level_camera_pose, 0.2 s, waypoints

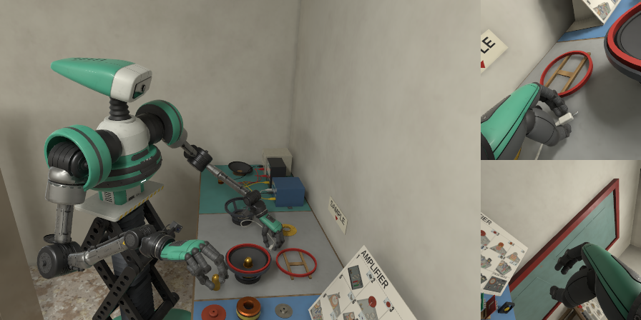R -44 541 581, 63 63 -45, 63 -76 -19, 29, tips 15 25 124, 23 68 125, 6 69 126, -10 40 66, -21 39 59. L 154 870 1141, 1 99 -13, -88 7 46, 21, tips 15 -28 124, 24 -65 125, 6 -65 126, -10 -41 66, -21 -39 59. Base. Camera 886, 1 38 92, 100 -2 0
R489635395563563455563424481029t500500500i500500500m500500500r500500500l500500500 L538717535501599487412507546021t500500500i500500500m500500500r500500500l500500500 B500500500

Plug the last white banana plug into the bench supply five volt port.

L538718535501599488411507546021t501500501
